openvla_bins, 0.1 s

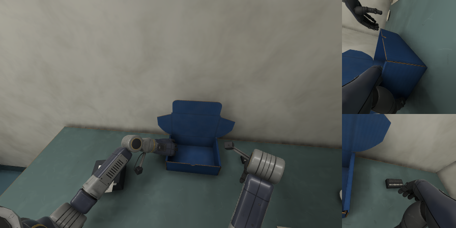R 306 226 563, 0 75 66, 70 -47 54, 86, tips 15 -4 125, 21 97 126, 4 97 125, -12 98 121, -27 96 107. L -6 192 724, 18 28 94, -98 -4 19, 5, tips 12 -35 124, 21 -55 124, 4 -54 125, -12 -56 122, -28 -56 109. Base. Camera 645, 0 -75 -66

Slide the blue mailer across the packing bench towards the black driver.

128 128 128 128 128 128 229 128 128 128 128 128 128 128 128 128 128 128 128 128 128 128 128 128 127 128 128 128 0 128 128 128 128 128 128 128 128 128 128 128 128 128 128 128 128 128 128
